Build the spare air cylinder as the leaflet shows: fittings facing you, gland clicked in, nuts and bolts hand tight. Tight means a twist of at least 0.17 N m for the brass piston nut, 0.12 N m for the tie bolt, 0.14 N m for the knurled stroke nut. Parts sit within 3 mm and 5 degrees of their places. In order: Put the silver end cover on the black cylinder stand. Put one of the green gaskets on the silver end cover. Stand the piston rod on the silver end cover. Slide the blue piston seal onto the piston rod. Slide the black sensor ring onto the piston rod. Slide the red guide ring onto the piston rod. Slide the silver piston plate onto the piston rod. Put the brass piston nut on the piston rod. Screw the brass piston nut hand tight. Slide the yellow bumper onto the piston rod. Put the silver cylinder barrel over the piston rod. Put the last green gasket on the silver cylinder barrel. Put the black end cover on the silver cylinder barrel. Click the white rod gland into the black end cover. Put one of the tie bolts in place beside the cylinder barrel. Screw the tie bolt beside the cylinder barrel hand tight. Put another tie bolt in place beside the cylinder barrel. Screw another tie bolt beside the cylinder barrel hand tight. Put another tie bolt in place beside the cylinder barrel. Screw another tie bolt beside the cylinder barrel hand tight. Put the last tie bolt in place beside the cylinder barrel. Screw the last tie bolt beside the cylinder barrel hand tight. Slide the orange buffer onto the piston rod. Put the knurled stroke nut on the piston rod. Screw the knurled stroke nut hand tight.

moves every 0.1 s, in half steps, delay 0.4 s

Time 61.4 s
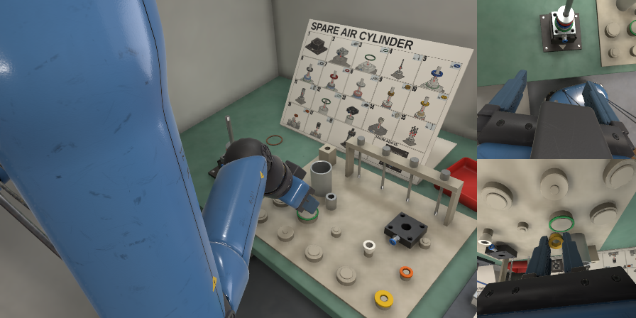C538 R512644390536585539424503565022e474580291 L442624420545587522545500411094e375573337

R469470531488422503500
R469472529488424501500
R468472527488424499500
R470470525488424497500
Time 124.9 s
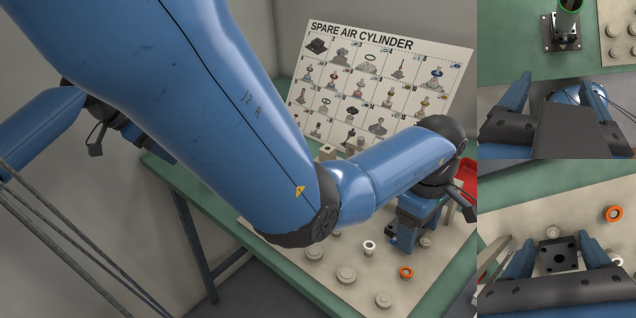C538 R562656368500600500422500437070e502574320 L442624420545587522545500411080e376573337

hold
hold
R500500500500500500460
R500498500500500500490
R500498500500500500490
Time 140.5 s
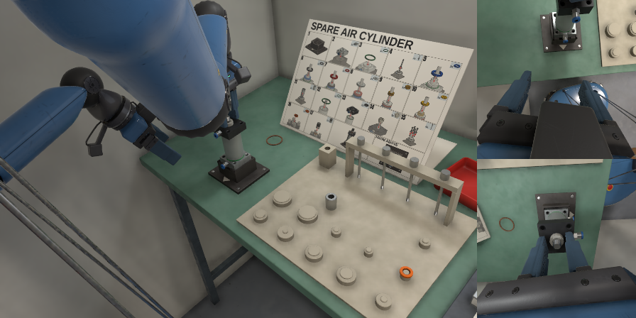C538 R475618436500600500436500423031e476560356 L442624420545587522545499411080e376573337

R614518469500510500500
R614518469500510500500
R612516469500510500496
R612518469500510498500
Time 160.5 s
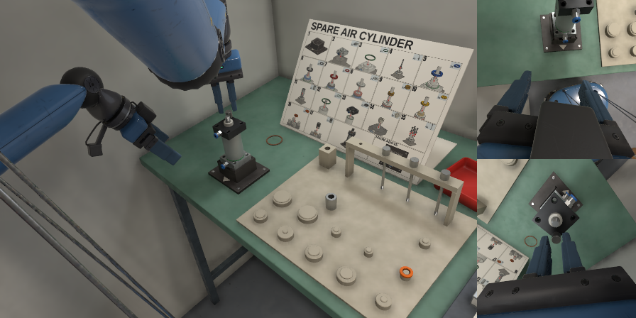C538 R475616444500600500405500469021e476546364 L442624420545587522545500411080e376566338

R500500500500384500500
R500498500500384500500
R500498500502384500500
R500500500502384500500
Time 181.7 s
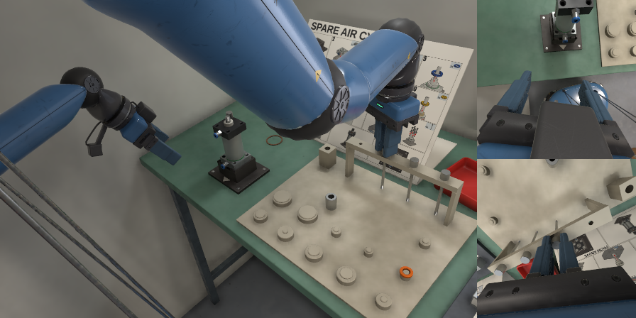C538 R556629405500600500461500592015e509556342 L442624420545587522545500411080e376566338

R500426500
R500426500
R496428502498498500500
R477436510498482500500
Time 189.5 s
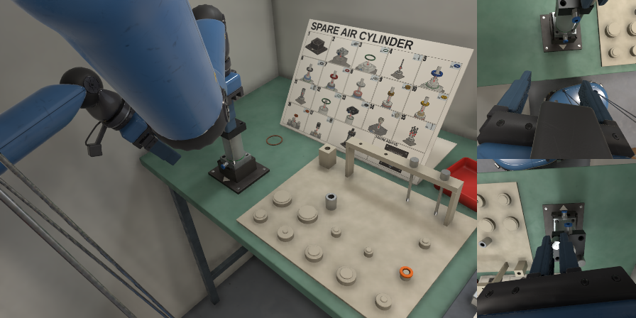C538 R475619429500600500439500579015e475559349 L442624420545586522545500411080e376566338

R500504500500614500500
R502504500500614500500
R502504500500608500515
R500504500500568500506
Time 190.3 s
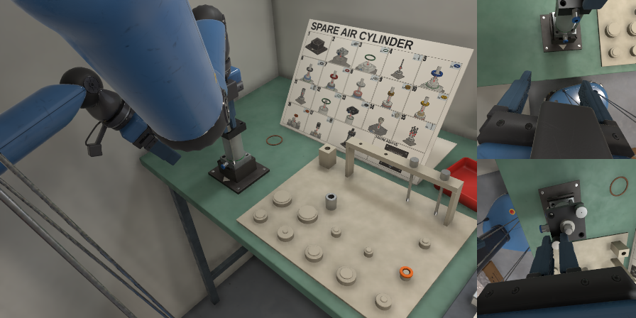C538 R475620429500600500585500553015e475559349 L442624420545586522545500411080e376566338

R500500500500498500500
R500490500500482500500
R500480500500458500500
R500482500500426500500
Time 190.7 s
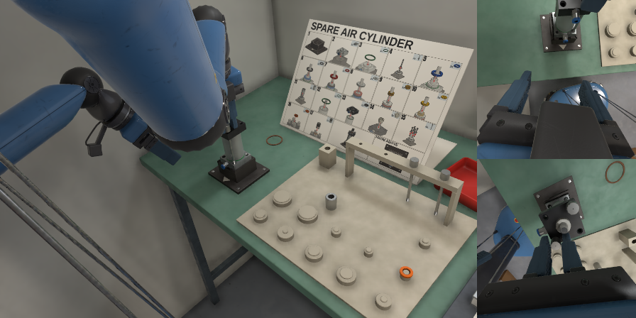C538 R475620429500600501587500549020e475559349 L442624420545586522545500411080e376566338

R500490498500398500500
R500496500500386500500
R500498500500384500500
R500500500500384500500
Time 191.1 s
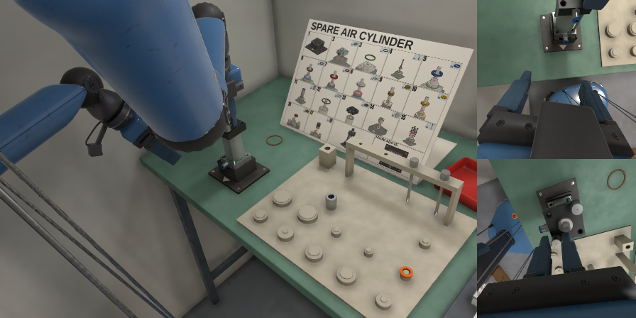C538 R475617429500600501573500568021e475559348 L442624420545587522545500411080e376566338

R500500500500386500500
R500500500500386500500
R500500500500384500500
R500500500500382500500
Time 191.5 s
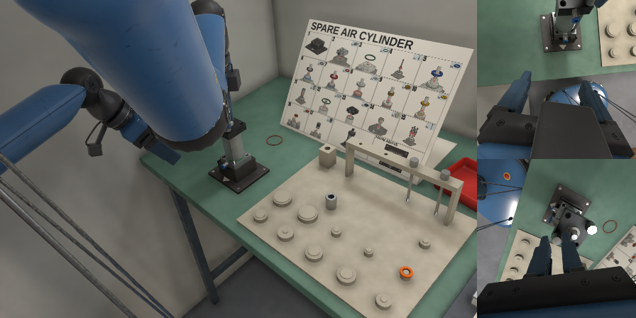C538 R475617429499600500497500600021e476559348 L442624420545586522545500411080e376566338

R500500500500384500500
R500500500500384500500
R500498500500384500500
R500498500500384500500
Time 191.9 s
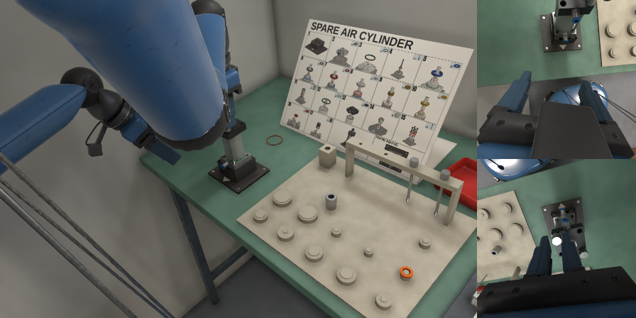C538 R475617429499600500421500562021e476559349 L442624420545587522545500411080e376566338

R500500500500384500500
R500500500500384500500
R500500500500386500500
R500500500500384500500
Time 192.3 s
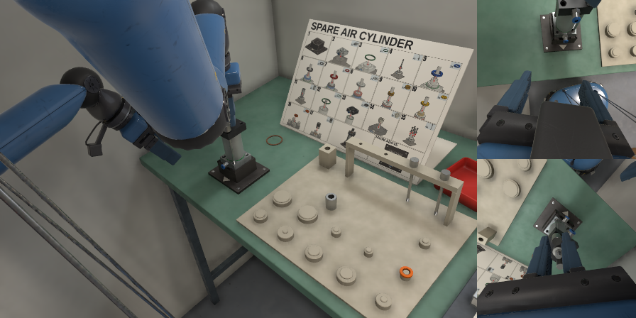C538 R475617429500600499402500479021e475559349 L442624420545586522545500411080e376566338

R498500500500384500500
R498500500500384500500
R500500500500384500500
R500500500502384500500
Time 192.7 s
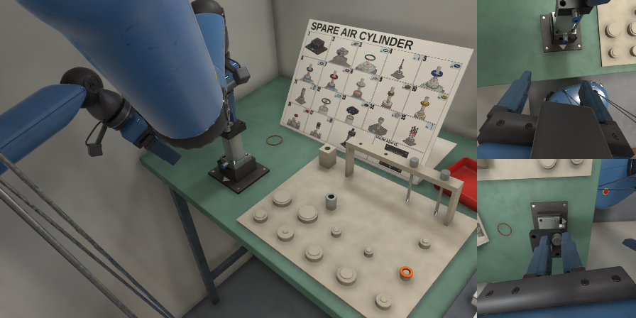C538 R475617429500600499454499411020e475559349 L442624420545587522545500411080e376566338

R500502500502390500500
R500510498500414500500
R500516498500442500490
R500512500500470500500
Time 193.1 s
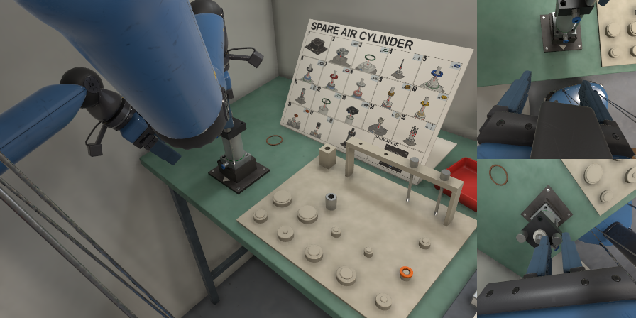C538 R475617429501600500539499408020e475559349 L442624420545586522545500411080e376566338

hold
hold
hold
hold
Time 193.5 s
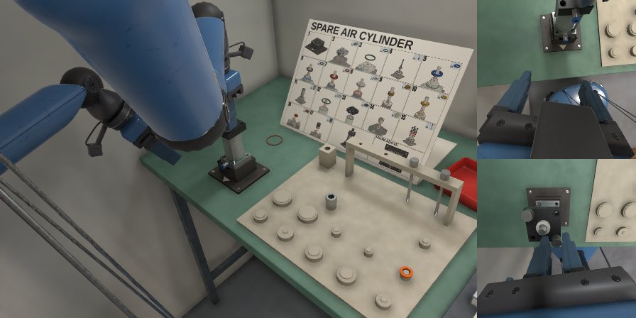C538 R475619429501600500583500444021e475559348 L442624420545587522545500411080e376566338

R500498500500508500495
R500498500500548500500
R500498500500592500500
R500498500500610500500
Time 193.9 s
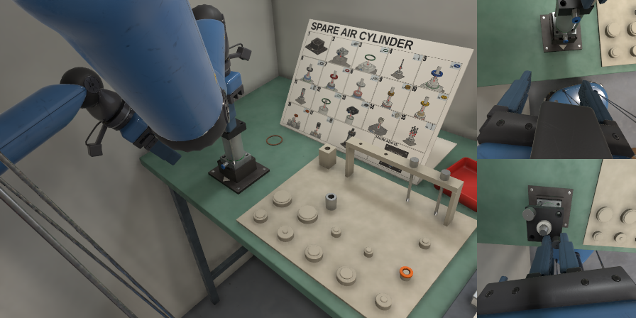C538 R475619429501600500584500445015e475559349 L442624420545587522545500411080e376566338

R500498500500614500500
R500500500500614500500
R500500500500612500500
R500500500500614500500
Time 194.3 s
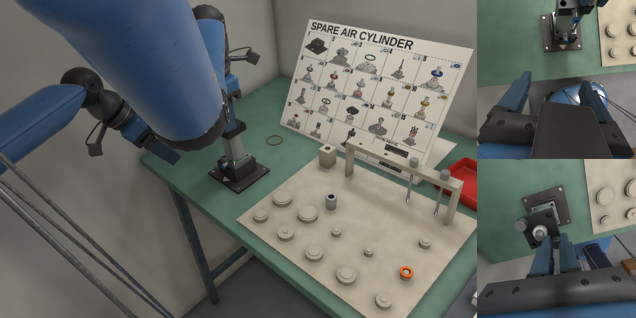C538 R475619429501600500540500409015e475559349 L442624420545587522545500411080e376566338

R500500500500614500500
R500500500500614500500
R500500500500614500500
R500500500500614500500
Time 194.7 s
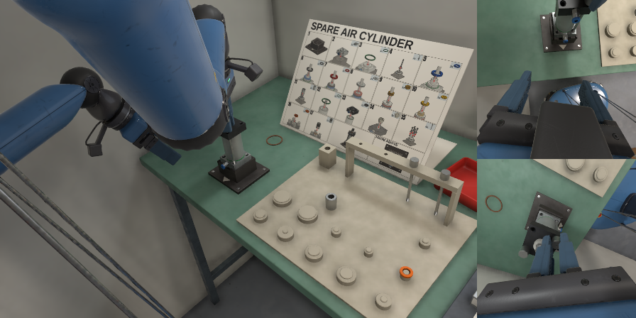C538 R475619429500600500457500410015e475559349 L442624420545586522545500411080e376566338

R500500500500614500500
R500500500500614500500
R500500502500614500500
R500500502500614500500
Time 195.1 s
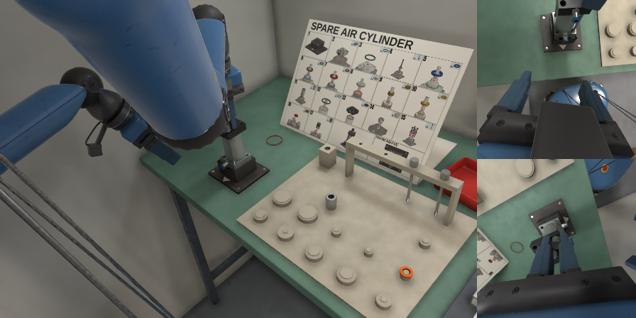C538 R475619429500600499403500474015e475559349 L442624420545586522545500411080e376566338

R500500500500614500500
R500500500500614500500
R500500500500614500500
R500500500500614500500
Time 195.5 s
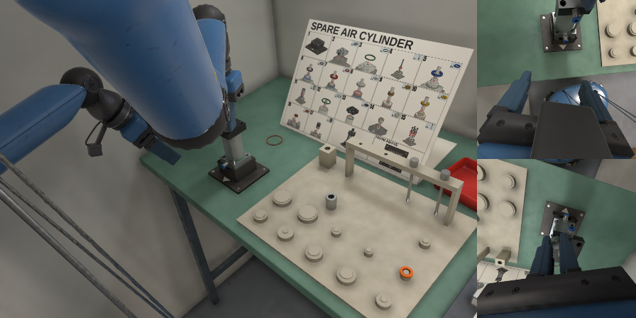C538 R475619429500600499418500557015e475559349 L442624420545586522545500411080e376566338

R500500500500614500500
R500500500500614500500
R500500500500614500500
R502500500500614500500
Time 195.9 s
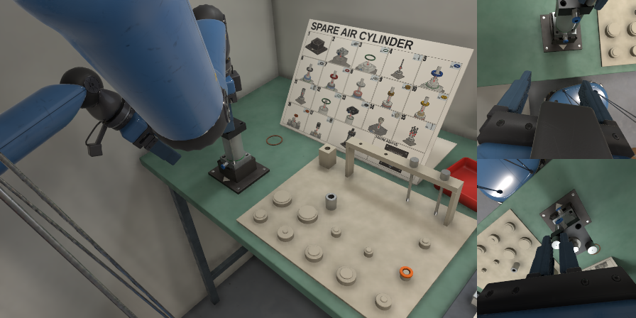C538 R475620429499600500490500599015e475559349 L442624420545586522545500411080e376566338

R502500500500604500514
R500500500500566500506
hold
hold
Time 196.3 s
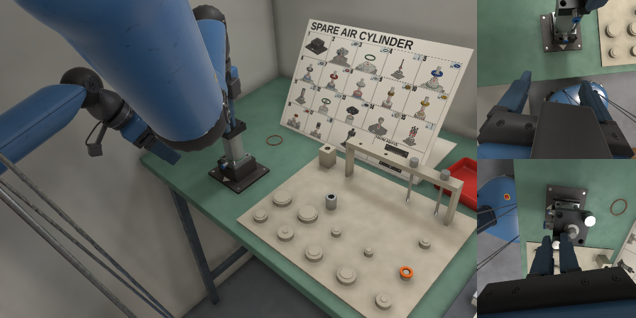C538 R475620429500600501569500572015e475559348 L442624420545586522545500411080e376566338

R500500500500500500500
hold
R500498500
hold
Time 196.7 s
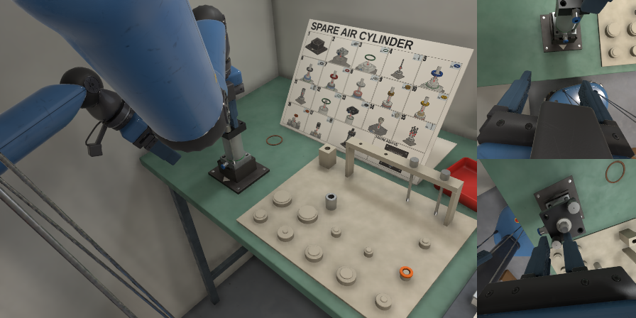C538 R475620429500600501587500549028e475559348 L442624420545587522545500411080e376566338

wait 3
R500488500500480500500
R500478500500456500500
R500482500500426500500
R500492498500400500500
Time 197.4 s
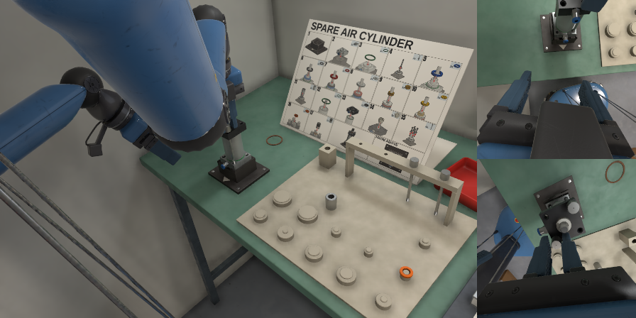C538 R475619429500600501587500549021e475559348 L442624420545587522545500411080e376566338

R500498500500386500500
R500500500500384500500
R500500500500384500500
R500500500500384500500
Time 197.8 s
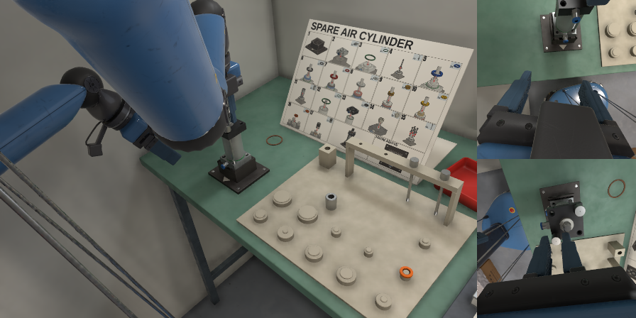C538 R475616429500600501559500581021e476559348 L442624420545586522545500411080e376566338

R500500500500384500500
R500498500500384500500
R500498498500384500500
R500500498500384500500
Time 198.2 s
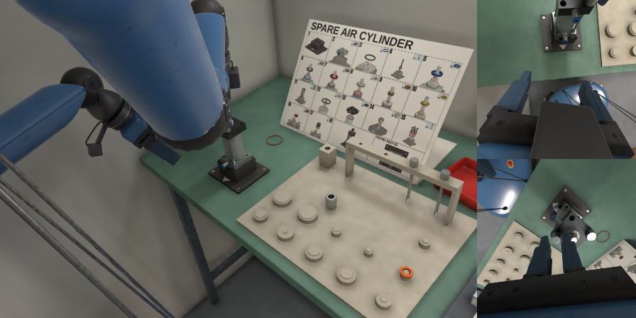C538 R475616429499600500475500597021e476559349 L442624420545587522545500411080e376566338

R500500500500384500500
R500500500500384500500
R500498500500386500500
R500500500500386500500
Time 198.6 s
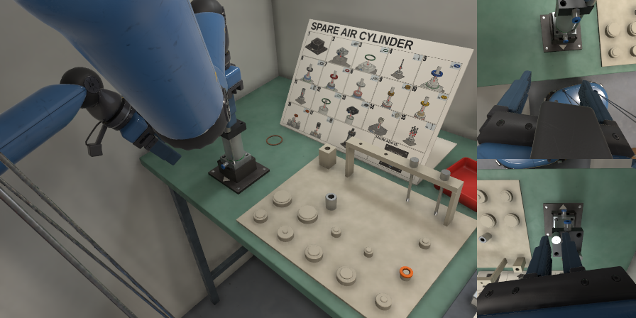C538 R475616429499600500410500543021e476559349 L442624420545587522545500411080e376566338

R500500500500384500500
R500500500500384500500
R500498500500384500500
R500500500500384500500
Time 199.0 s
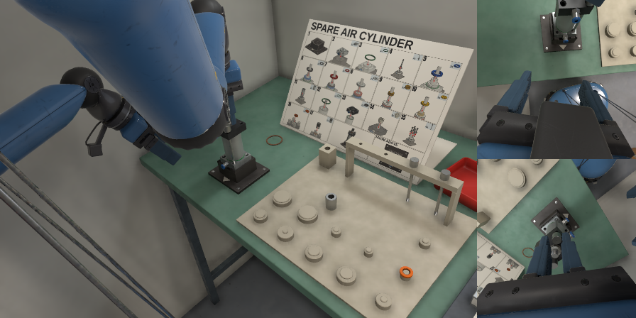C538 R475616429500600499405500468021e475559349 L442624420545587522545500411080e376566338

R500500500500384500500
R500500500500384500500
R500500500500384500500
R500504498502388500500
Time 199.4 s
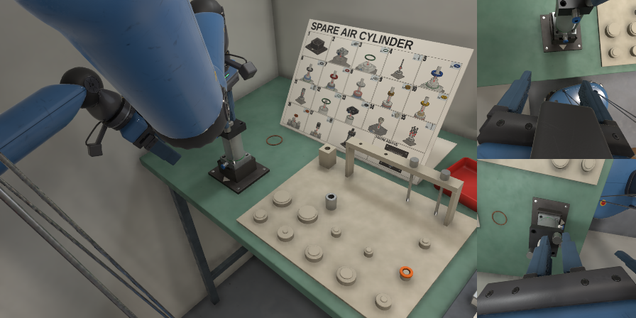C538 R475616429500600499474499403021e475559349 L442624420545587522545500411080e376566338

R500512498500414500500
R500520498500444500490
R498514502500472500500
hold
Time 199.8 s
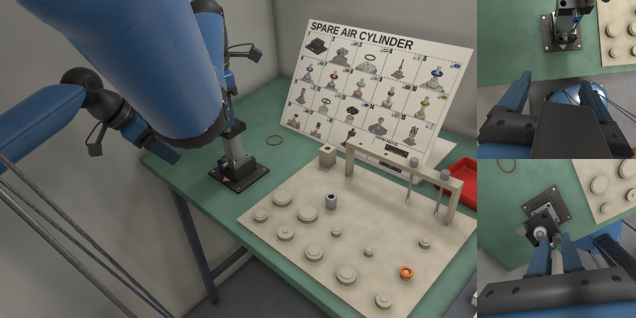C538 R475616429501600500558499418021e475559349 L442624420545587522545500411080e376566338

hold
hold
hold
R500498500500506500500
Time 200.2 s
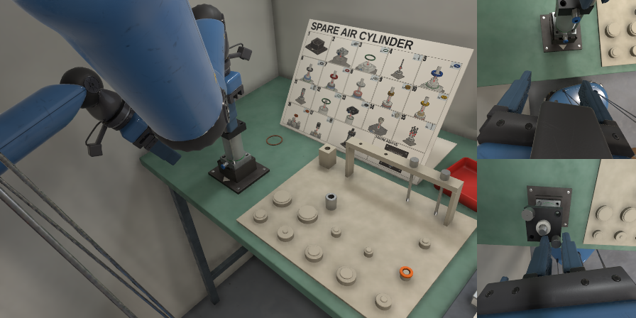C538 R475619429501600500583499445021e475559349 L442624420545587522545500411080e376566338

R500498500500546500495
R500498500500592500500
R500498500500610500500
R500498500500614500500
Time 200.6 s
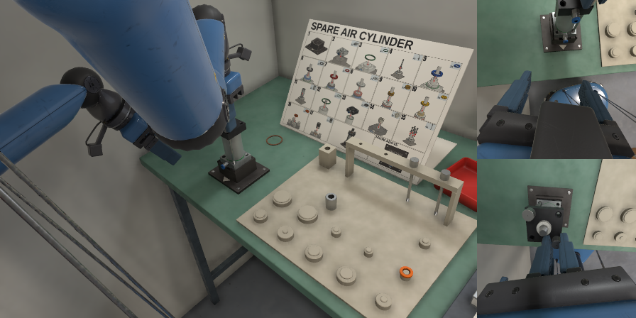C538 R475619429501600500583500444015e475559349 L442624420545587522545500411080e376566338

R500498500500614500500
R500498500500614500500
R500498500500614500500
R500498500500614500500
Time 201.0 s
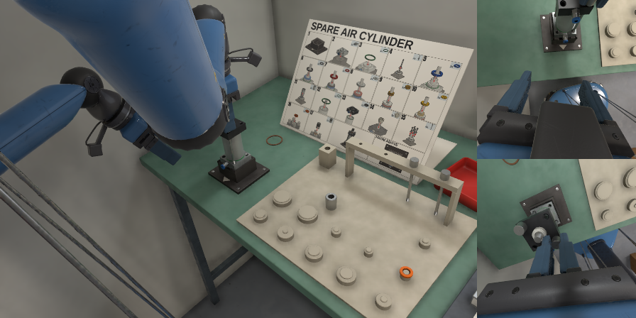C538 R475619429501600500530500405015e475559349 L442624420545587522545500411080e376566338

R500498500500612500500
R500500500500614500500
R500500500500614500500
R500500500500614500500
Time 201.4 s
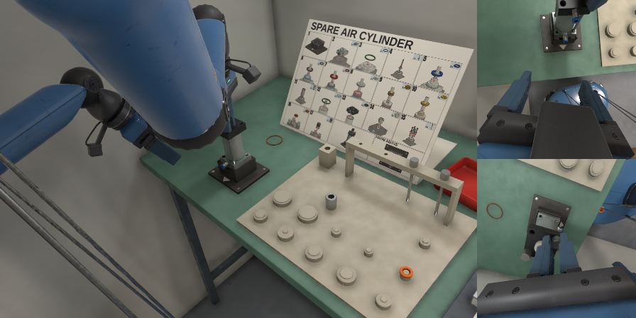C538 R475620429500600499447500415015e475559349 L442624420545587522545500411080e376566338

R500500500500614500500
R500500502500614500500
R500500502500614500500
R500500500500614500500
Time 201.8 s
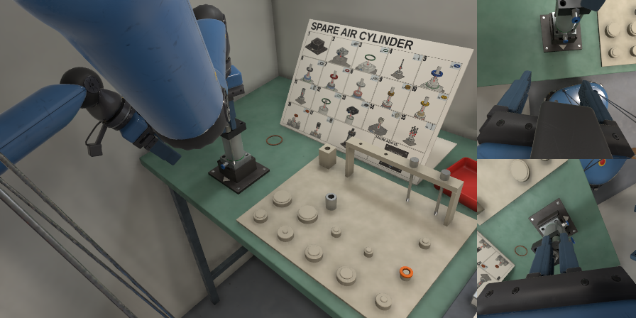C538 R475620429500600500401500485015e475559349 L442624420545586522545500411080e376566338

R500500500500614500500
R500500500500614500500
R500500500500614500500
R502500500500614500500
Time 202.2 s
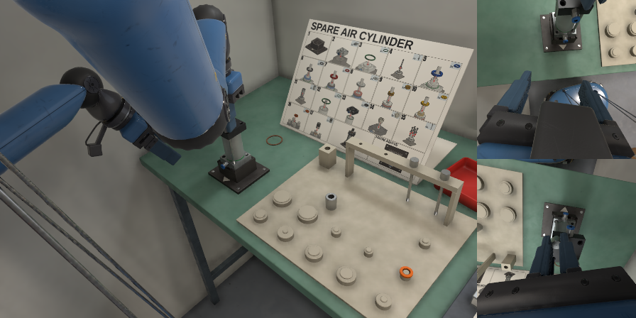C538 R475620429499600500424500565015e476559349 L442624420545586522545500411080e376566338

R502500500500614500500
R502500500500614500500
R500500500500614500500
R500500500500606500514
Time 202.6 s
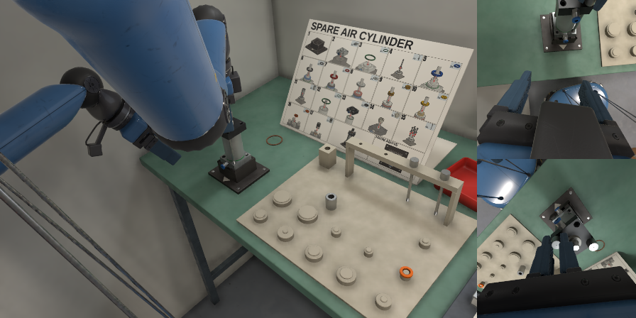C538 R474620429499600500501500600015e475559349 L442624420545586522545500411080e376566338

R500500500500566500506
hold
hold
R500500500500500500500
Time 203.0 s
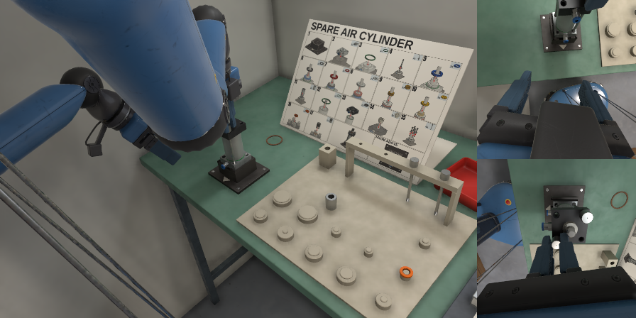C538 R475620429500600501576500565015e475559348 L442624420545586522545500411080e376566338

hold
R500496500500496500500
R500486500500480500500
R500478500500458500500
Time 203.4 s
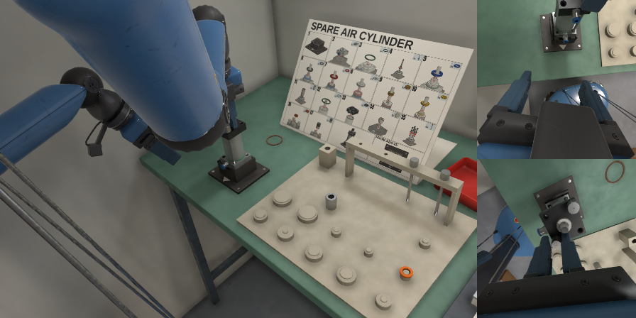C538 R475620429500600501587500549021e475559348 L442624420545587522545500411080e376566338

R500484500500426500500
R500492498500400500500
R500498500500388500500
R498500500500384500500
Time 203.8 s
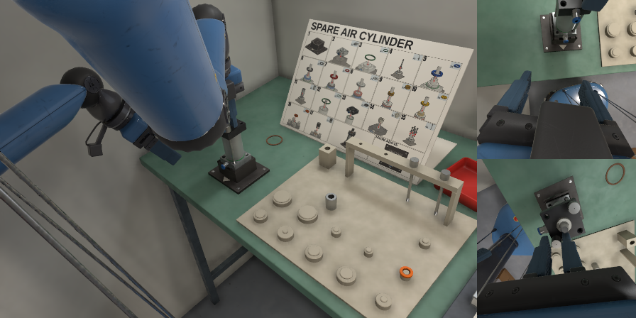C538 R475618429500600501581499558021e475559348 L442624420545587522545500411080e376566338

R500500500500384500500
R500500500500384500500
R500500498500384500500
R500498500500384500500
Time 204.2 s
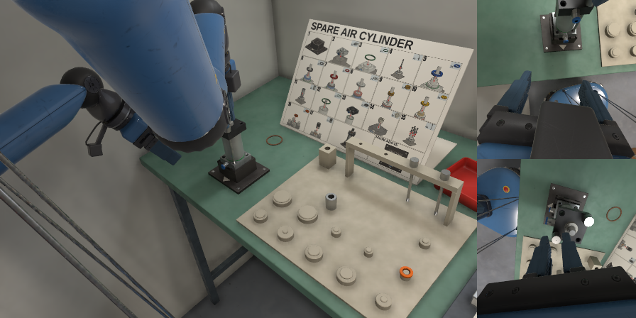C538 R475616429500600501519499598021e475559348 L442624420545587522545500411080e376566338

R500500500500384500500
R500500500500384500500
R500500500500384500500
R500498500500384498500
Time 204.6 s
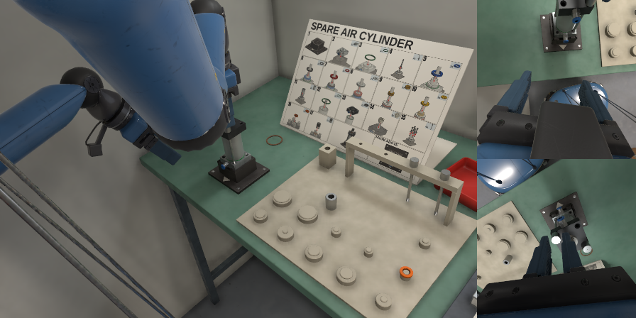C538 R475616429499600500437499577021e476559349 L442624420545586522545500411080e376566338

R500498500500384498500
R500500500500384500500
R500500498500384500500
R500500498500384500500
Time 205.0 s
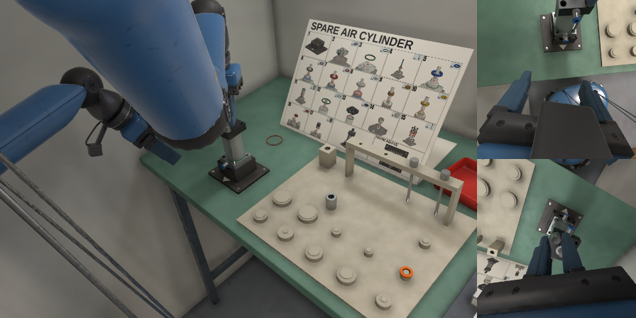C538 R475616429499600500400499500021e475559349 L442624420545587522545500411080e376566338

R500500500500386500500
R500500500500386500500
R500498500500384500500
R500498500500384500500
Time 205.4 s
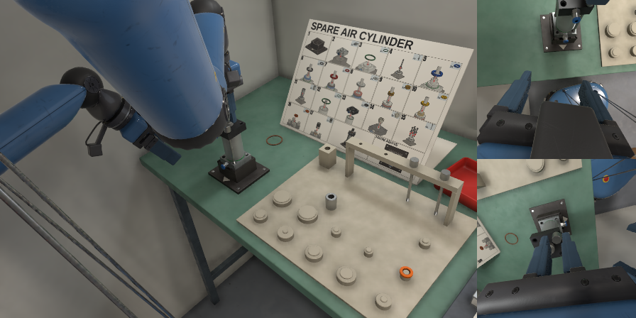C538 R475616429500600500436500423021e475559349 L442624420545587522545500411080e376566338

R500500500500384500500
R500504500500388500500
R500514500500414500500
R500520500500444500500
